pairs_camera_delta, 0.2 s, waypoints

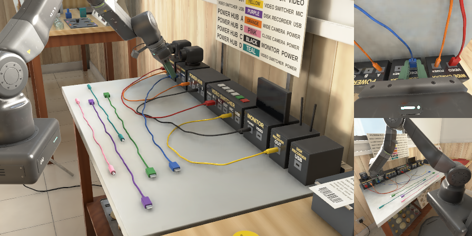R -20 -171 1617, 42 75 50, -37 -36 86, 19. Camera 534, 0 -92 -40

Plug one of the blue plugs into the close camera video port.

position x=+8 y=-2 z=+3 rotation rx=+0.2 ry=+0.0 rz=-0.1 grip=-19
